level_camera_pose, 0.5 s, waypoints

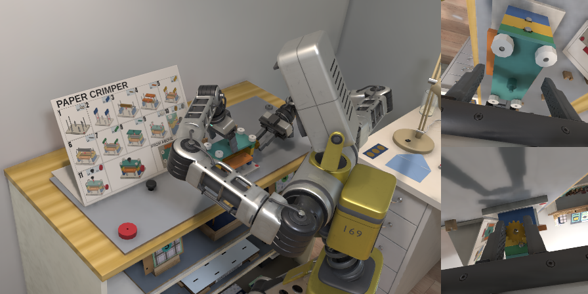R 230 960 1444, -63 50 -60, 70 1 -72, 27. L 100 875 1315, 29 91 28, -71 1 71, 86. Base. Camera 1016, 6 56 82, 99 -10 0
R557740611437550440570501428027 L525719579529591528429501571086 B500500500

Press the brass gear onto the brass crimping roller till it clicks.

R553740607437549440569501428000 L525726579529591528429501571046
